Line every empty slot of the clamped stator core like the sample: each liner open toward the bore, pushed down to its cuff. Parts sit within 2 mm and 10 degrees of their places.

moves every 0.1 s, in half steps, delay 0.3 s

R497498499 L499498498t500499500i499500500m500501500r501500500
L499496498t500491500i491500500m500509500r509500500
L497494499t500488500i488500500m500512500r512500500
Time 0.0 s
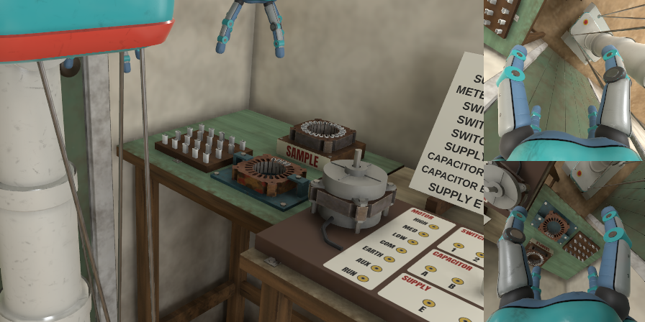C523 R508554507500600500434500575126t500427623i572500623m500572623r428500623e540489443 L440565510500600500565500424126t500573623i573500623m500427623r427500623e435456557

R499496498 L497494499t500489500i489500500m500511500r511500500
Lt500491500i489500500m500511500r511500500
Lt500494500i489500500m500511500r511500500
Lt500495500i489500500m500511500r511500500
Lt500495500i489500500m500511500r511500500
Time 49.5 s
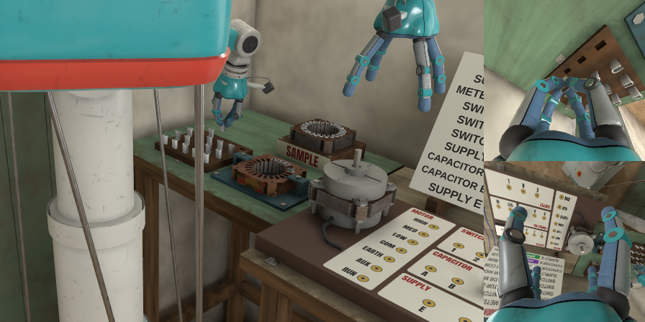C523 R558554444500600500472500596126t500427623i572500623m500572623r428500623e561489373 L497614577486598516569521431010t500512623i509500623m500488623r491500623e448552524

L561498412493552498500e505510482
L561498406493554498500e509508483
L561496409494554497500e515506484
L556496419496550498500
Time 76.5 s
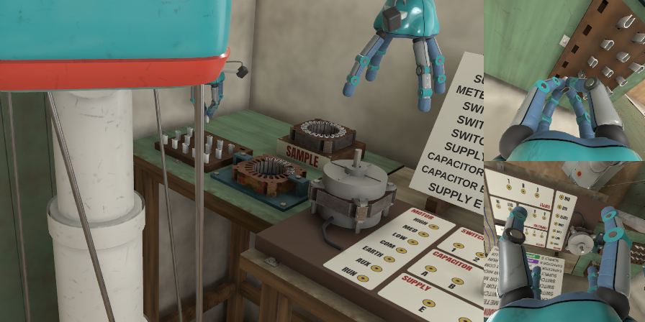C523 R558554444500600500472500596126t500427623i572500623m500572623r428500623e561489373 L487612581503600502540501409010t500512623i507500623m500489623r490500624e435548529

L533496429501590501500m501506497
L533496429501590501500m501506497
L533498429500590503500m501506497
L533498429500590503500m502506497
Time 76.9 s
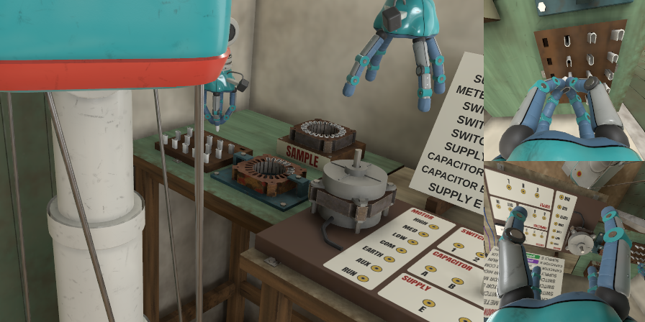C523 R558554444500600500472500596126t500427623i572500623m500572623r428500623e561489373 L494612568502600503482503402010t500512623i507500623m500489623r490500624e431548529

L533496429501590501500m502506497
L532496428500590500500m502506497
L533496429500588503500m502506497
L534498431500588503500m502506497
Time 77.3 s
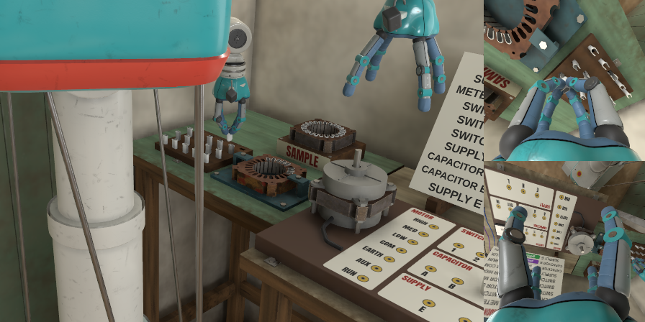C523 R558554444500600500472500596126t500427623i572500623m500572623r428500623e561489373 L502612550502600502419503442010t500512623i507500623m500489623r490500624e432546531

L530498438499580501500m502506497
L522498447499566501500i496500498m502506497
L514502465500544500500m502506497
L508506482500524500500m502506497
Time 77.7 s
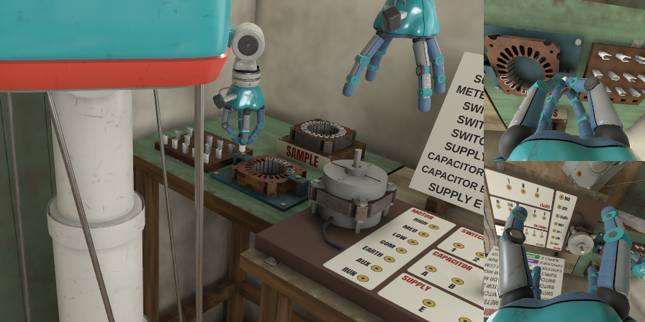C523 R558554444500600500472500596126t500427623i572500623m500572623r428500623e561489373 L508612537501600502400501496010t500512623i507500623m500489623r490500624e436545533

L502508493m502506497
L500508497m502506497
L497506500m502506497
Lm502506497
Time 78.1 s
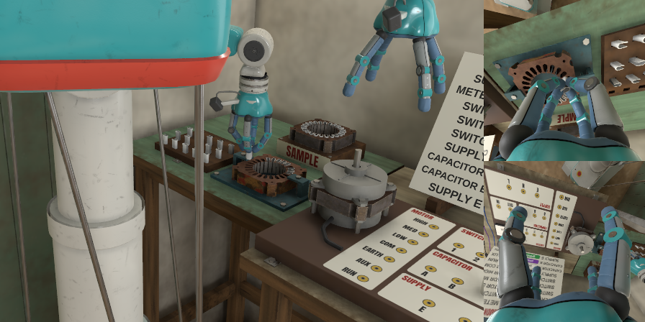C523 R558554444500600500472500596126t500427623i572500623m500572623r428500623e561489373 L511613530501600501403500524010t500512623i507500623m500489623r490500624e440545535

Lm502506497
Lm502506497
Lm502506497
Lm502506497
Lm502506497
Lm502506497
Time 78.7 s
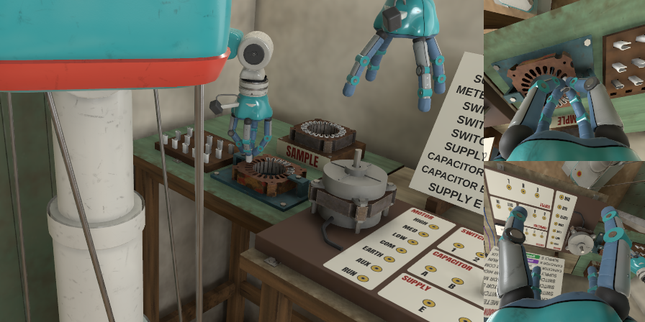C523 R558554444500600500472500596126t500427623i572500623m500572623r428500623e561489373 L511615530501600501403500524010t500512623i507500623m500489623r490500624e440545534

Lm502506497
Lm502506497
L499498499501500499500t500495498i494500497m502508496r510501495
L499502496509492498500t501490495i487500493m503516491r519501489
L499506493514486495500t501484490i478500485m502525483r527501481
L500508494510490496500t501482489i477500483m502527481r529501478
L500508497504496499500t501482489m502527481r529501478
L499514499t501482488i477501483m503527480r529501477
L496518498t501482488m503527480r530501476
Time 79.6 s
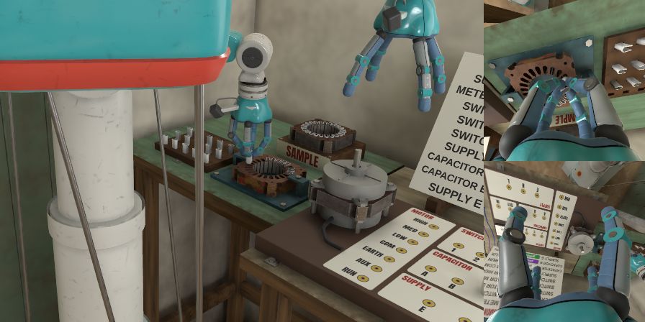C523 R558554444500600500472500596126t500427623i572500623m500572623r428500623e561489373 L511616530502600507402501519008t500511622i506500622m500490623r491500624e439546533

L494522500t501481487i476501482m503529478r531501475
L494528500t501480486i474501480m503530476r532501473
Li473500477m500529477r531500475
L494520500t500480487i473500478
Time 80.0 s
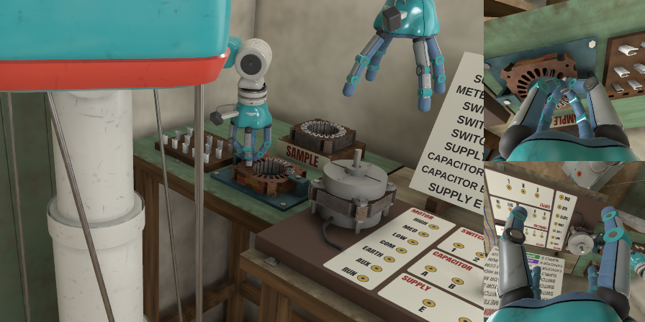C523 R558554444500600500472500596126t500427623i572500623m500572623r428500623e561489373 L511618529503600509401502517007t500510622i505500622m500490623r491500623e439547531

Lm500529478
hold
hold
hold
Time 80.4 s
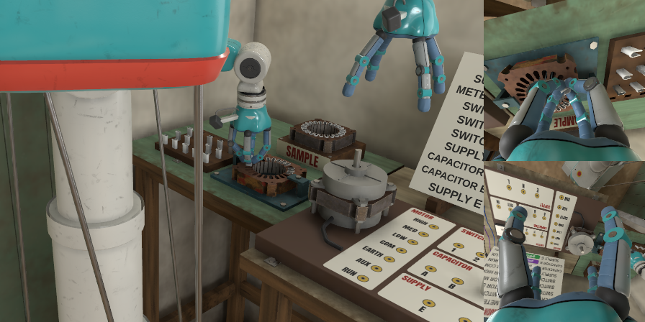C523 R557554444500600500472500596126t500427623i572500623m500572623r428500623e561489373 L511619529504600509402502517007t500511622i505500621m500491622r491500623e440548531

hold
hold
L497504500t500489494i485500490m500516490r518500489
L499498499t500500499i499500500m500501500r501500500
L499496499t500501500i501500500m500499500r499500500
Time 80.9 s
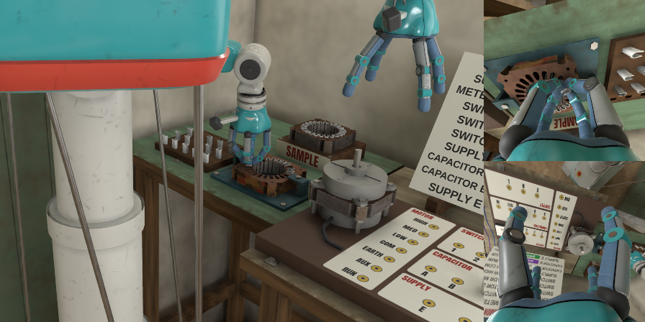C523 R557554444500600500472500596126t500427623i572500623m500572623r428500623e561489373 L511620529504600509401502517007t500511622i505500621m500491622r491500623e440548531

L499494499t500503500i502500500m500498500r498500500
L499480501496504501500i503500499m500498499r498500499
L498466504491506502500
L498466504489510502500t500501500m500498500
